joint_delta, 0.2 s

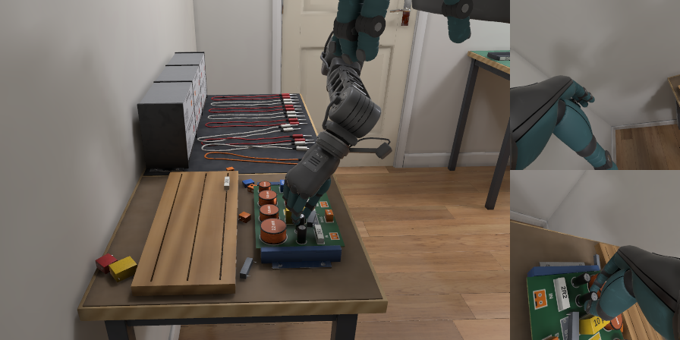R joints -5 29 -54 118 -22 -70 40, 330 -82 64, 9 -23 -97, 94 34 1, 6, tips 16 32 124, 16 59 126, 7 45 63, -10 43 55. L joints 49 60 -30 135 58 -100 53, 449 242 459, 0 0 -100, -100 0 0, 96, tips 15 12 123, 21 -106 124, 4 -106 125, -13 -107 122. Torso joints 483. Base. Camera 702 497 514, -38 -81 -45, -90 43 -1

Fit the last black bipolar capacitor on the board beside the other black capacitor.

R500500500500500500500494t501511497i501489496m500500500r500500500 B500500500
